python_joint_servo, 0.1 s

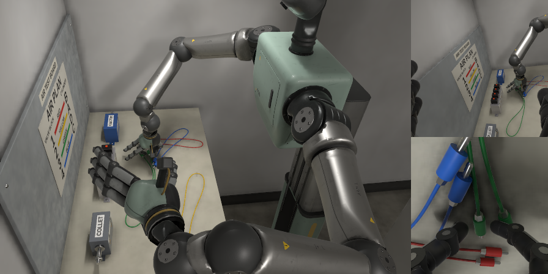R joints 72 38 -109 86 -71 -28 131, 501 -330 908, 6 -33 -94, 98 18 0, 23, tips 0 -21 145, 23 103 129, 0 19 147, -23 102 130. L joints 27 79 2 93 -59 62 130, 511 359 1484, 28 -96 -10, -91 -23 -34, 126, tips 0 76 145, 23 -74 147, 0 -74 147, -23 -74 147. Torso joints 938. Base. Camera 472 839 1939, -15 -76 -63, -99 15 5
right.servo_j([1.250, 0.672, -1.900, 1.504, -1.244, -0.484, 2.286])
right.gripper.move(0.023)
right.move_thumb(0.000, -0.021, 0.145)
right.move_index(0.023, 0.103, 0.129)
right.move_middle(0.000, 0.019, 0.147)
right.move_ring(-0.023, 0.102, 0.130)
left.servo_j([0.476, 1.381, 0.040, 1.625, -1.038, 1.089, 2.271])
left.gripper.move(0.126)
left.move_thumb(0.000, 0.076, 0.145)
left.move_index(0.023, -0.074, 0.147)
left.move_middle(0.000, -0.074, 0.147)
left.move_ring(-0.023, -0.074, 0.147)
torso.move(0.938)
base.move(0.000, 0.000, 0.000)

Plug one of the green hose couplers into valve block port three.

right.servo_j([1.242, 0.667, -1.901, 1.490, -1.231, -0.487, 2.276])
right.gripper.move(0.024)
right.move_middle(0.000, 0.020, 0.147)
right.move_ring(-0.023, 0.103, 0.129)
left.servo_j([0.476, 1.381, 0.039, 1.625, -1.038, 1.089, 2.271])
